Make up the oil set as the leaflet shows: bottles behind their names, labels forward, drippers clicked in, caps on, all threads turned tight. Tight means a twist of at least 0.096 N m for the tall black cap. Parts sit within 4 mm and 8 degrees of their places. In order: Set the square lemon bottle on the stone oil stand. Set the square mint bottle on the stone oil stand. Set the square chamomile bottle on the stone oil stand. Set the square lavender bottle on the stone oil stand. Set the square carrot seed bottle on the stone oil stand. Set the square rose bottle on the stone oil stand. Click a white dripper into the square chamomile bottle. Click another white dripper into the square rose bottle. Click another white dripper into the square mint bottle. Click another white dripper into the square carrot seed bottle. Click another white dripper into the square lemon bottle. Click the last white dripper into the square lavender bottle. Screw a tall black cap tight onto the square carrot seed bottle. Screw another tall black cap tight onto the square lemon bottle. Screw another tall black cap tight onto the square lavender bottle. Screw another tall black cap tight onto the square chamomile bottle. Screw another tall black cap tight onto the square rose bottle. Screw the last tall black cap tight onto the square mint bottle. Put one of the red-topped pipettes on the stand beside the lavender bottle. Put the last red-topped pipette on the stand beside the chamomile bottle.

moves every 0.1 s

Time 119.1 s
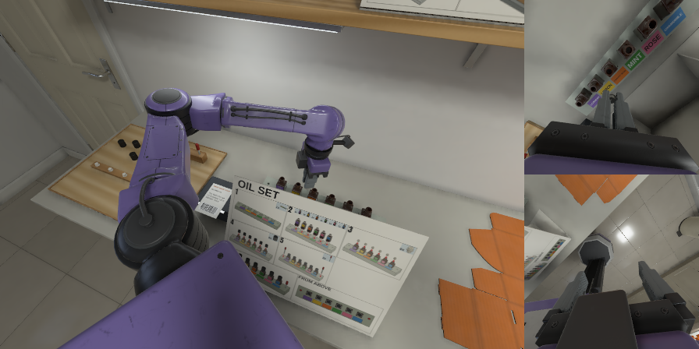C550 R593578213500600500559500419094e589554135 L538634351499600500511500401011e451574355 E553550

L588500470500499499500e589499506
L588501471e588502498
L586504473
L578508478
L567514482
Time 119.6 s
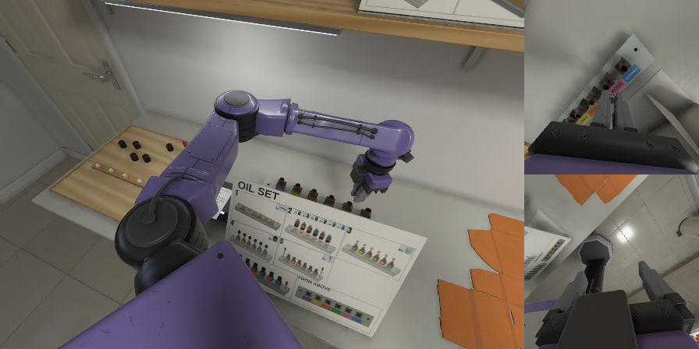C550 R592579213500600500559500419094e589555135 L571637340498600499511500401011e486574353 E553550

L547517489
L526520495
L511516499
L502510501
hold
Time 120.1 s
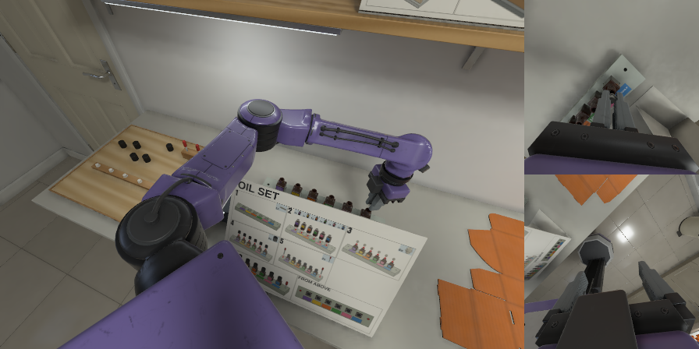C550 R593579213500600500559500419094e589555135 L581642338500600500511500401011e498577349 E553550

hold
hold
hold
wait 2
L499500501
hold
